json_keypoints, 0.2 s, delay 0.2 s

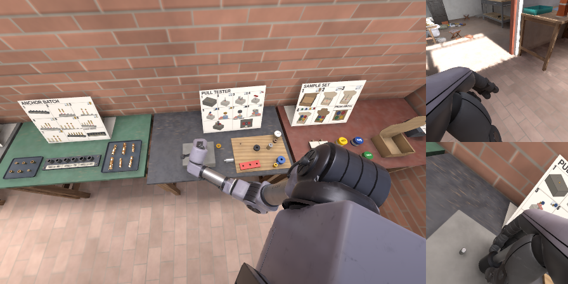R 460 -330 892, 0 1 -100, 56 -83 -1, 18, tips 14 30 124, 22 64 125, 5 62 124, -12 59 122, -31 60 110. L 230 326 981, 50 12 -86, 35 -93 7, 96, tips 15 12 123, 26 -105 124, 5 -106 125, -16 -106 122, -40 -102 103. Base. Head -59 63. Camera 192 -54 1748, 23 -39 -89, -86 -51 0
{"right": {"points": [460.2, -330.3, 1011.5, 449.1, -313.9, 891.6, 470.6, -345.3, 891.4], "thumb": [13.7, 30.0, 123.9], "index": [22.0, 64.2, 125.4], "middle": [5.0, 62.0, 124.3], "ring": [-11.8, 59.0, 122.0], "little": [-30.8, 60.2, 109.7]}, "left": {"points": [170.0, 311.7, 1083.4, 250.4, 272.1, 984.8, 210.0, 380.5, 976.5], "thumb": [15.0, 12.0, 123.1], "index": [25.9, -105.4, 124.4], "middle": [5.0, -106.2, 125.3], "ring": [-16.1, -106.4, 121.7], "little": [-39.7, -102.0, 103.2]}, "base": [0.0, 0.0, 0.000], "head": [-1.032, 1.102]}

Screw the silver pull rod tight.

{"right": {"points": [463.1, -328.3, 1011.4, 467.0, -318.1, 891.4, 459.0, -339.8, 891.5], "thumb": [18.5, 48.0, 117.9], "index": [21.0, 53.6, 122.4], "middle": [5.0, 59.9, 123.4], "ring": [-11.9, 58.9, 122.1], "little": [-31.2, 60.1, 109.7]}, "left": {"points": [170.9, 312.2, 1083.4, 251.3, 272.4, 984.9, 211.0, 380.9, 976.4]}, "base": [-0.1, 0.0, 0.000], "head": [-1.030, 1.102]}
